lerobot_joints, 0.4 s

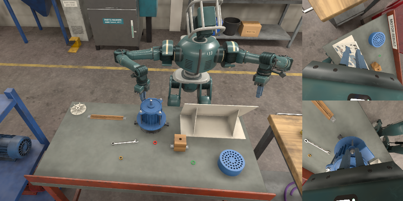R joints 80 84 -69 123 -85 100 158, 343 -360 962, 0 0 -100, -89 46 0, 15. L joints 99 66 -67 115 93 -110 -80, 416 311 1087, 26 6 -96, 76 -63 17, 19. Torso joints 345. Base. Camera 1276 -222 1839, -72 -6 -69, -8 100 -1
{"right_j1.pos": 80.0, "right_j2.pos": 83.5, "right_j3.pos": -69.1, "right_j4.pos": 123.5, "right_j5.pos": -84.8, "right_j6.pos": 99.6, "right_j7.pos": 157.9, "right_grip.pos": 14, "left_j1.pos": 98.8, "left_j2.pos": 65.7, "left_j3.pos": -66.8, "left_j4.pos": 115.4, "left_j5.pos": 92.5, "left_j6.pos": -109.5, "left_j7.pos": -79.9, "left_grip.pos": 17, "t1.pos": 344.7, "forward.pos": 0.0, "left.pos": 0.0, "turn_left.pos": 0.0}

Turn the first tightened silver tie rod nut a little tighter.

{"right_j1.pos": 80.6, "right_j2.pos": 83.4, "right_j3.pos": -68.5, "right_j4.pos": 123.0, "right_j5.pos": -84.0, "right_j6.pos": 100.5, "right_j7.pos": 158.1, "right_grip.pos": 24, "left_j1.pos": 98.8, "left_j2.pos": 65.8, "left_j3.pos": -66.8, "left_j4.pos": 115.4, "left_j5.pos": 92.6, "left_j6.pos": -109.5, "left_j7.pos": -79.9, "left_grip.pos": 17, "t1.pos": 344.8, "forward.pos": -0.1, "left.pos": 0.0, "turn_left.pos": 0.0}
